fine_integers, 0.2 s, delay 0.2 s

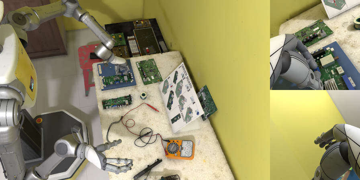R 482 -442 393, 98 9 -18, 15 -92 36, 104, tips 9 -10 133, 25 112 135, 7 113 135, -11 113 131. L 594 192 37, 1 -19 -98, -100 -3 -1, 0, tips 18 -39 122, 19 -62 123, 7 -48 71, -11 -45 64. Base. Camera 437 -728 1279, 14 53 -84, 97 -22 3
48209,-44158,39295,22228,5335,18785,10370,876,-997,13307,2490,11224,13492,653,11268,13534,-1139,11308,13135,59444,19206,3707,21589,-20910,2157,0,1775,-3865,12166,1892,-6191,12311,713,-4751,7126,-1077,-4471,6396,0,0,0

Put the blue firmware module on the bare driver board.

48243,-44166,39271,22219,5333,18794,10370,877,-993,13308,2491,11221,13493,655,11266,13535,-1140,11305,13136,59505,19224,4077,21590,-20911,2151,0,1730,-4028,12094,1918,-5913,12200,712,-4759,7127,-1075,-4474,6388,3,-9,-2
